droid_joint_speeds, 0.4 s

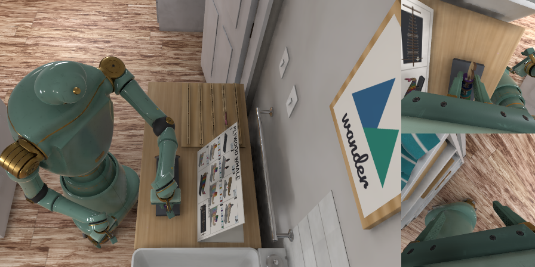R joints -4 5 -8 107 39 -112 45, 320 -221 610, 0 0 -100, 0 -100 0, 110. L joints 77 -5 -61 66 105 -135 54, 540 -37 895, 1 1 -100, -83 -56 -1, 24. Torso joints 270. Base. Camera 842 -410 2200, -24 48 -85, 85 52 5

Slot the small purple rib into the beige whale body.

[0.00, 0.00, 0.00, 0.00, 0.00, 0.00, 0.00, 0.00, 0.00, 0.00, 0.00, -0.01, -0.01, 0.01, -0.01, 0.68, 0.000, 0.000, 0.000, 0.000]
